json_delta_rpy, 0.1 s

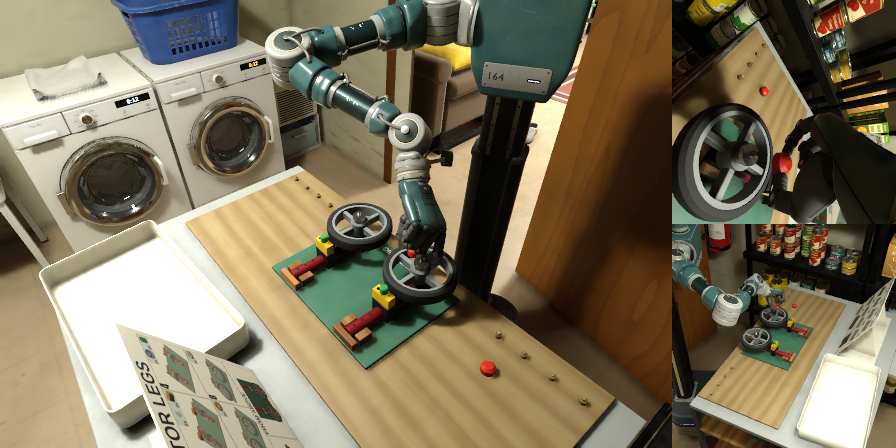R 489 -57 135, 37 -21 -90, 52 85 1, 11, tips 18 28 107, 20 63 108, 6 45 63, -10 43 56, -22 42 51. Base. Camera 1060 118 703, -67 -39 -64, -47 88 -5

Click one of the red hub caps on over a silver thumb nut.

{"arm": {"position": {"x": -4.6, "y": 2.1, "z": -5.7}, "rotation": {"roll": 0.0, "pitch": 0.0, "yaw": -0.6}, "grip": 0.00}}
